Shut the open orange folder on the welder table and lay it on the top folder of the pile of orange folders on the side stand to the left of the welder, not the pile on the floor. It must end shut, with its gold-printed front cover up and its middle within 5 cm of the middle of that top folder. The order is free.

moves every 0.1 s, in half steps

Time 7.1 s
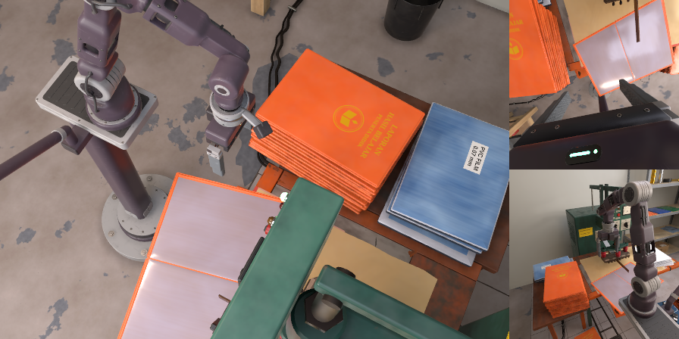C567 R493763372500600500453500412110e444672403

R500500500500500500497
R498510510494498502500
R494528522484496504492
R488546538474494506500
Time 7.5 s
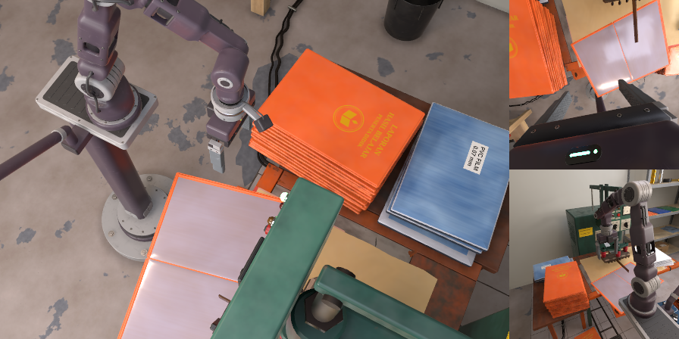C567 R492766375498600493455493411102e444672405

R484558546468490506491
R482564552464490508500
R480570552462488508495
R480572550464490508500
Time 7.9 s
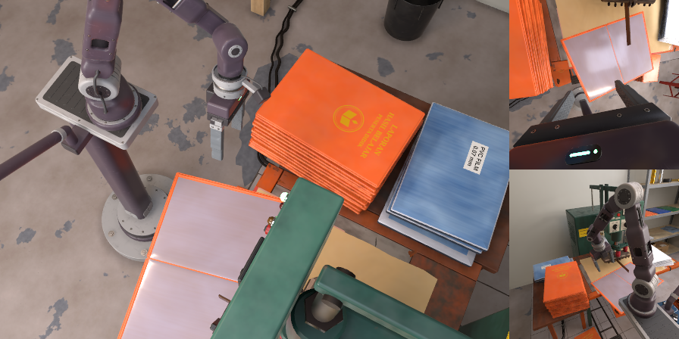C567 R489780385494594467463467413092e447673412

R478576548464490508495
R478576544464490506500
R478576540464490506495
R480580538462490508500e592576592
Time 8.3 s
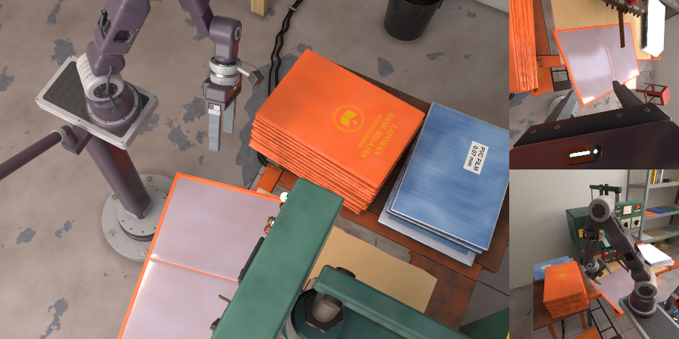C567 R484795394492582443471443423082e462681428

R480582532464490508495e600596580
R482584526464490508500e598612566
R486586522466490508496e596630560
R488588516466490508500e588648548
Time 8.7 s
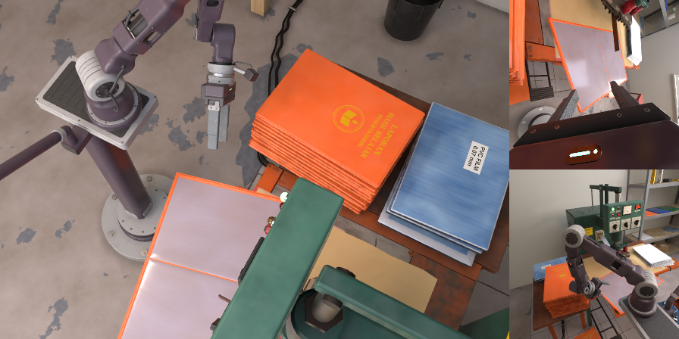C567 R481812399493563422480423440073e482704444

R490590510466488508495e578660536
R494592504464488508500e566674522
R498590496466490508496e544676516
R500590490472492508500e524660512
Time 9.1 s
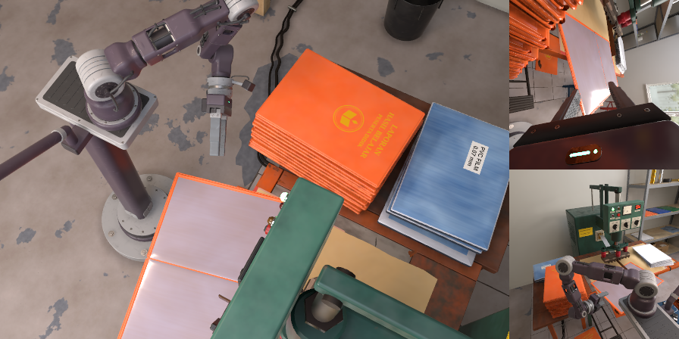C567 R480831399496540408489409461064e495739450

R504586484480494506497e510632502
R506578482490496502500e506602490
R508566480e504572486
R506544486502498500500e502538490
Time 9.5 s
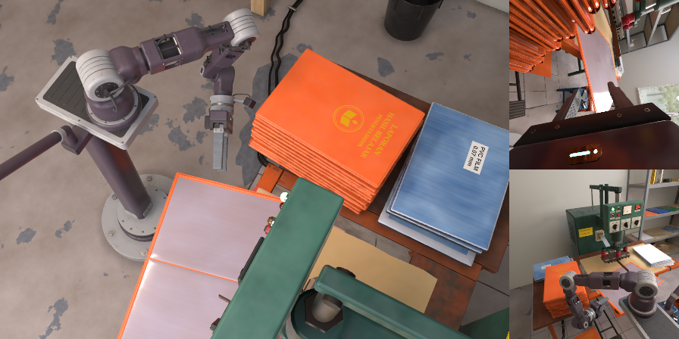C567 R481846395497532405491406468061e496762450

R504520494
hold
hold
R500508478
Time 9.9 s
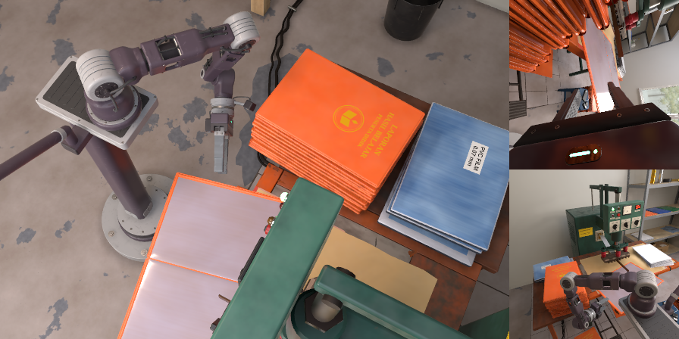C567 R481847395498533406491406467061e496763449

R498516454
R496520436
R498520434
R498516432
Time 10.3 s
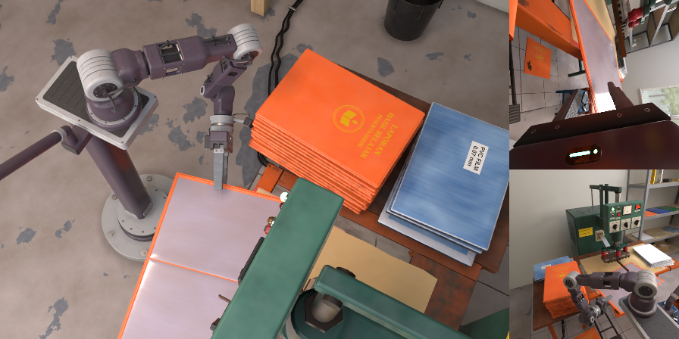C567 R481851382497533406491406467061e498767443

R496508436500500500495e514512458
R498484452
R500458472502500500475
R500438488
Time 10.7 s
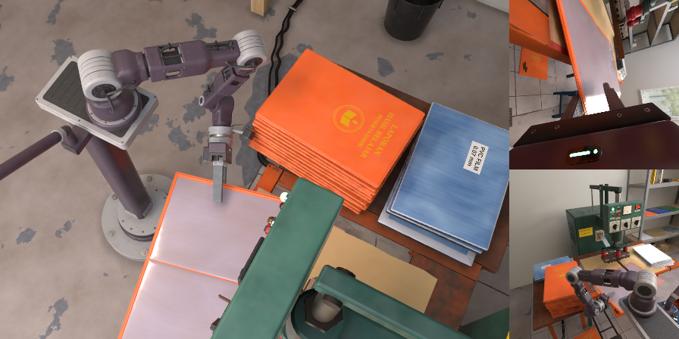C567 R481846374498534406491406466036e501765437

R498432494500500500473
R498434494
R498440492
R500462494
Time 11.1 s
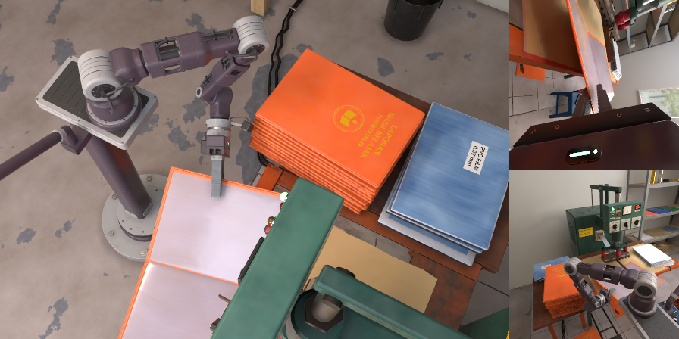C567 R480834372498534406491406466015e502752436

hold
hold
R500500500498500500485
hold
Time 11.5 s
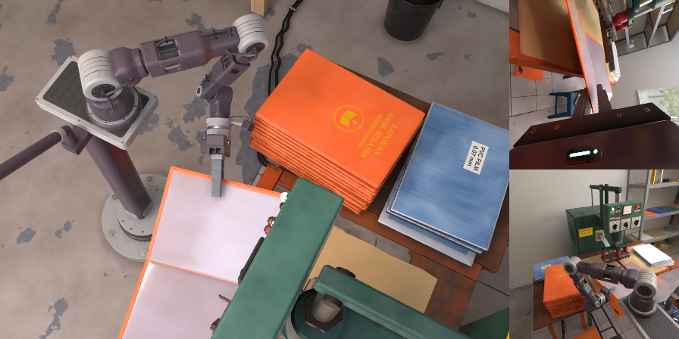C567 R480833372498534406491406467015e502750436

hold
hold
hold
hold
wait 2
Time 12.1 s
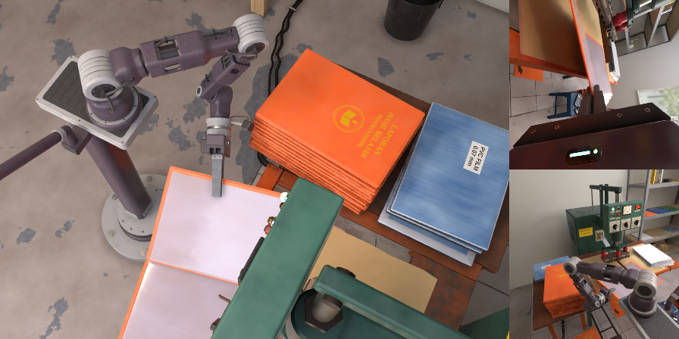C567 R480833372498533406491406467003e502751436

R496482512506502498500
R492462526512506496500
R494442542518510494500
R496428552520512494500
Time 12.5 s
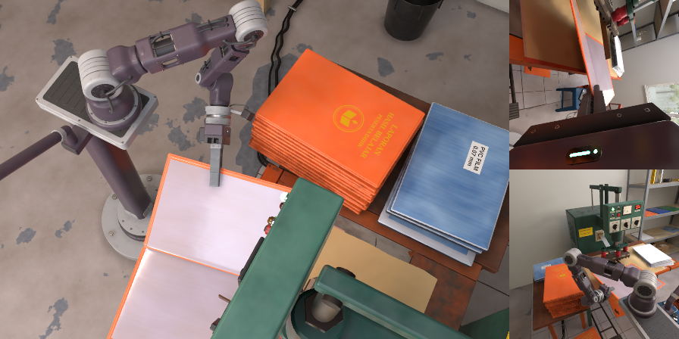C567 R479825379494544410487411457003e501738435

R504416558524512490500
R510408560526512488500
R516404556528512488500
R520402548528512486500e414360454
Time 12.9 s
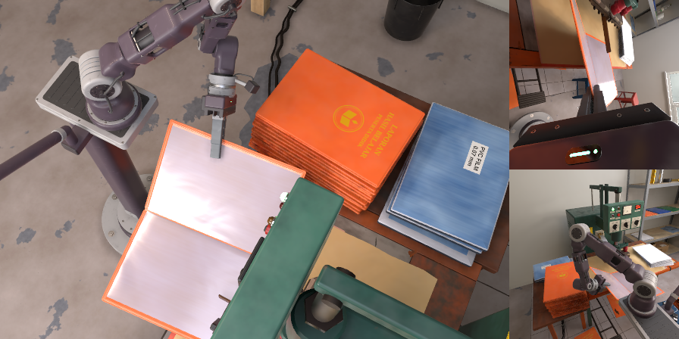C567 R481807390489562423476423441003e489707430

R524400538526510486500e402374448
R526396528526510484500
R528392516524508484500
R528390506524508484500
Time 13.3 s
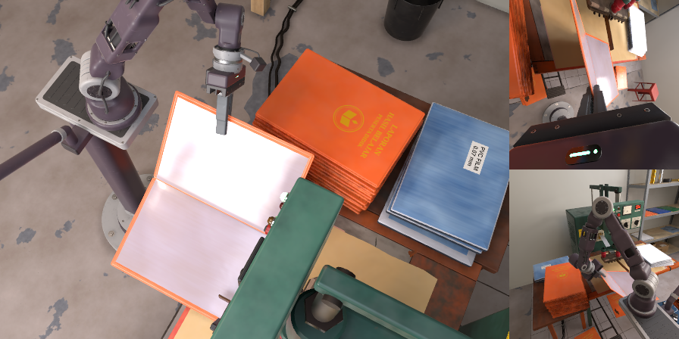C567 R486786396491578438464439429003e468683418

R526388498524508484500
R524390492522508482500
R522390486522506482500
R522388482522504482500
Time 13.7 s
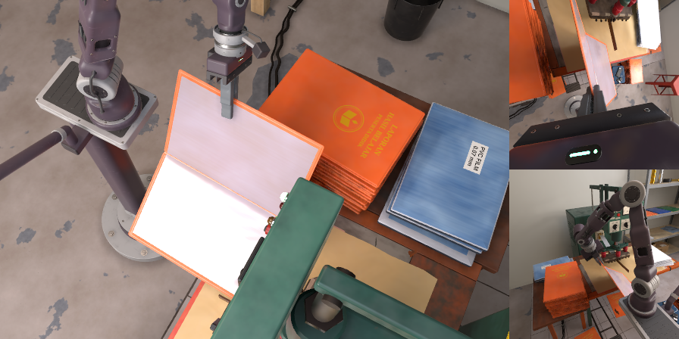C567 R491764395496589455454458421003e444672412

R520390476520504482500
R520388474520504482500
R518390472520504482500
R518390470522504482500
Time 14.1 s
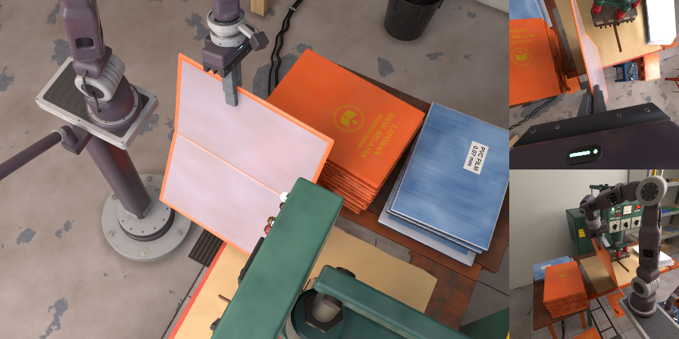C567 R494742390505596471448478417003e430669412

R518388468522504480500
R520390466524504478500
R520392464524504476500
R520394462526502476500
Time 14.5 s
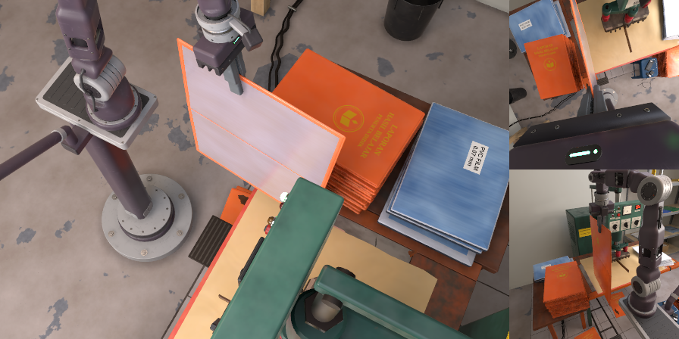C567 R498720384517598491445502417003e428669411

R522400464526502474500
R524410466528504474500
R528424470528502474500
R530438474530502474500
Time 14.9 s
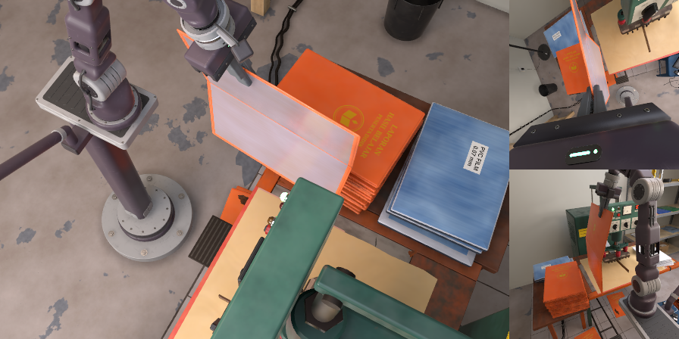C567 R502703378532594512447529420003e436670404

R532454480530502474500
R534470484530502476500
R536490490530500478500
R536504494530500478500
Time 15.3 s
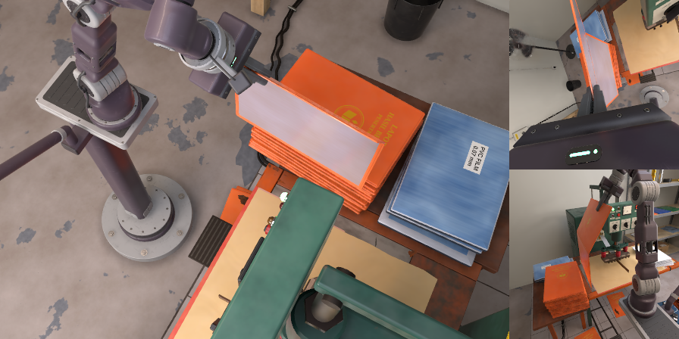C567 R509699375547583532453553430003e441673395

R534514496528502480500
R530520498524502484500
R524524500518500488500
R518522502514500490500
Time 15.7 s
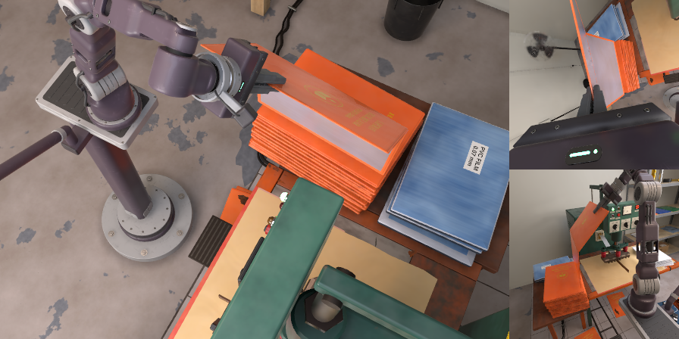C567 R515703375556571543459569440003e440673392

R508514500
R502504500504500500500
hold
R500498500502500498500
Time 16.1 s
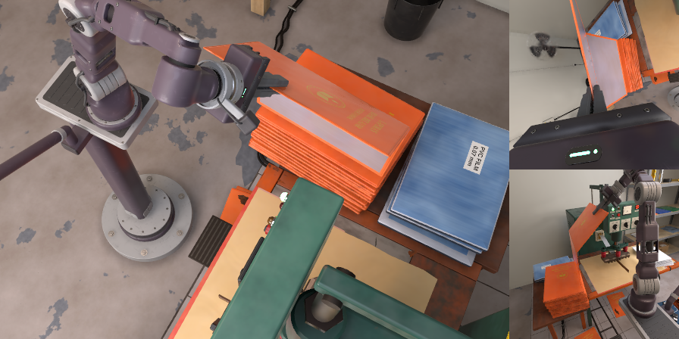C567 R516704375556570545459570441003e440674391

hold
hold
R504516506
R508532514502500496500
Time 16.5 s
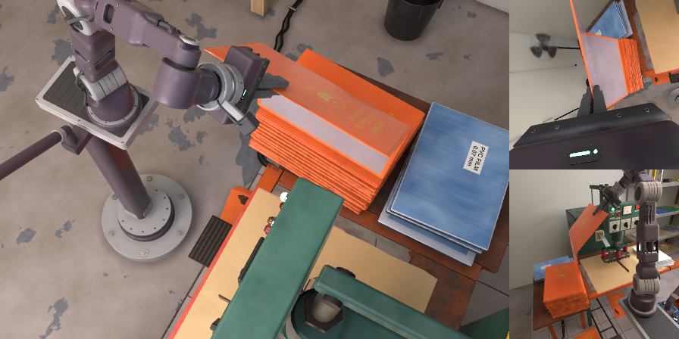C567 R516706376557569545460571442003e440673391

R514540524
R518536534
R532530552502498500500
R542524566504498496500
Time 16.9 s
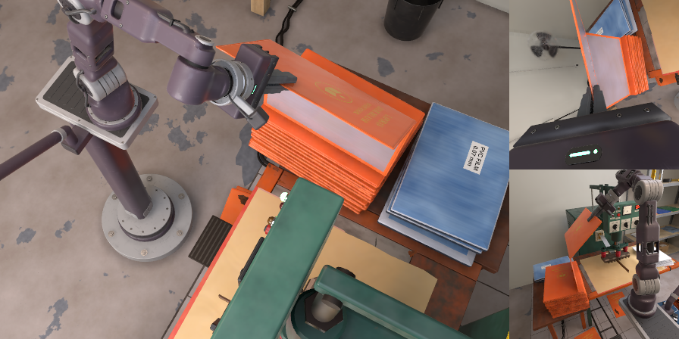C567 R521713384558567546461572443003e438672396

R552528576506498496500
R556538584504498498500
R556552584504498498500
R554562584506500496500
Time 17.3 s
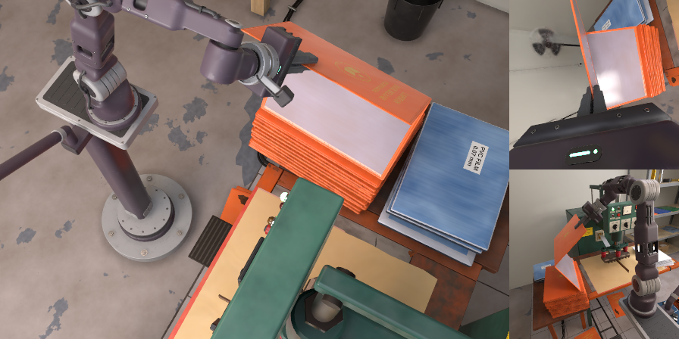C567 R533722400560564548463575445003e440672399

R550574576508500496500
R546582568508498496500
R538594558506498498500
R532600548506500498500
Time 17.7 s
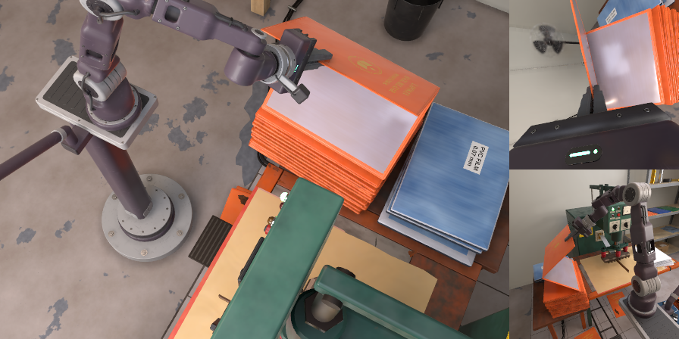C567 R541740414562560550466578448003e446673399

R524606536506500498500
R518614524506498498500
R510614514506498498500
R506610510e558550434
